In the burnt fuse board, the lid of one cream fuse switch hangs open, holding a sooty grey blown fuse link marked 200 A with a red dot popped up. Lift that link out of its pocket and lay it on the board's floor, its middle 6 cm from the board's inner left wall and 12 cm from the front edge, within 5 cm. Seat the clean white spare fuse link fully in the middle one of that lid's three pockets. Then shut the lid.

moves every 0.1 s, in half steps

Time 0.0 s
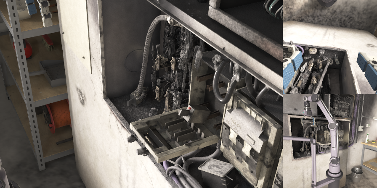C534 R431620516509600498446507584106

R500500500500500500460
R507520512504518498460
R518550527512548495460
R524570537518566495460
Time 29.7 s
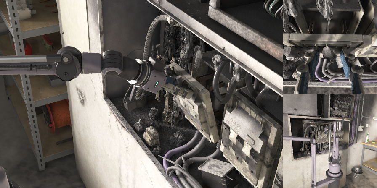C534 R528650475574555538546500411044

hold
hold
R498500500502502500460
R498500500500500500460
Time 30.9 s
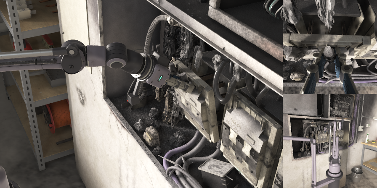C534 R530649477574558534544496410016

R519492509508498504500
R516494507508498504500
R514494505508498506500
R512496505
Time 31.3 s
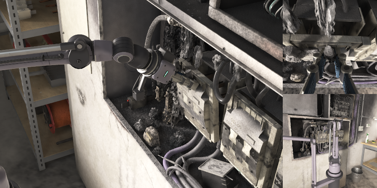C534 R533647478573560534545496411016

R510496503
R510498503
R510498503508498504500
R508498504
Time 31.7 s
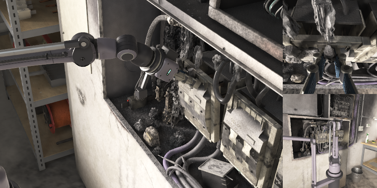C534 R535647479572561534545496411016

R508498502
R508498504
R510498503508500502500
R510498503
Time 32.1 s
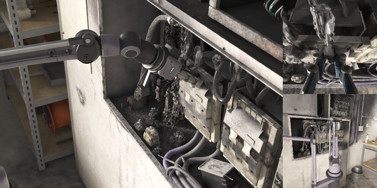C534 R537646480571563533544497410016

R508498504508498500500
R508498502
R506498502508498500500
R504498502
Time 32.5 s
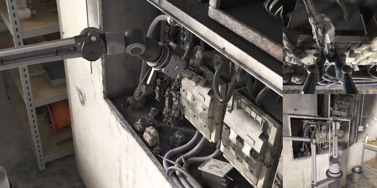C534 R539646481570563533545497411016

R506498502508498500500
R504498500
R502498500508498500500
R502498500
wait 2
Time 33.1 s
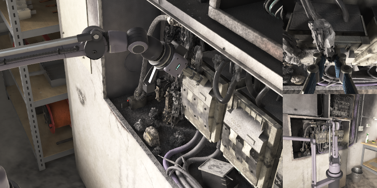C534 R540646481570564532545497411016

R500500500500500500500
hold
hold
hold
R500500500504500500525
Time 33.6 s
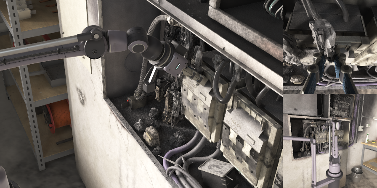C534 R540646481570564532545496411015

R500498500508498500500
R502498500510498499500
hold
R496496500
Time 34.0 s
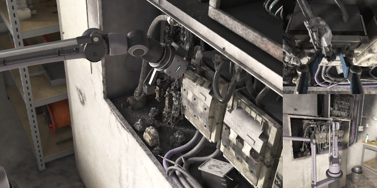C534 R540646481570563535545499411040

R486496495
R473494490
R463494480500500502500
R450492473496500506500
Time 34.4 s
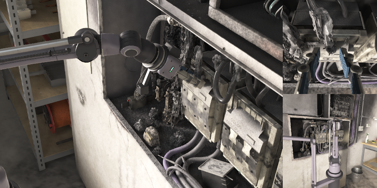C534 R535645479569563535545500411042

R438488465493500512500
R430486464491500519500
R426486462489500525500
R436488468489500523500
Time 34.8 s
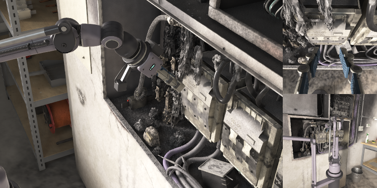C534 R519642471561573531545500411042

R467492482
R492498494
hold
hold
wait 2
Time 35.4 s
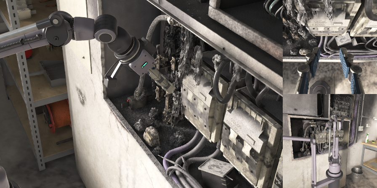C534 R515641469557577529545500411042

R502500502
hold
hold
hold
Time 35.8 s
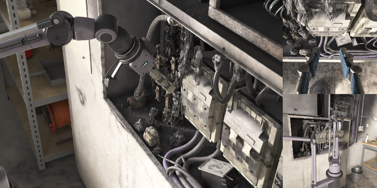C534 R515641469557577529545500411042

hold
hold
hold
hold
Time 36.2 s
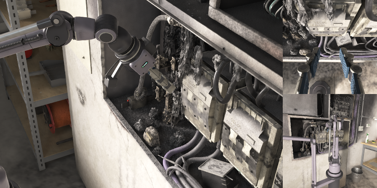C534 R515641469557577529545500411042

hold
hold
hold
hold
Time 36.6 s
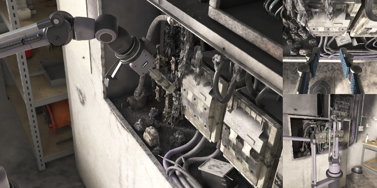C534 R515641469557577529545500411042

done
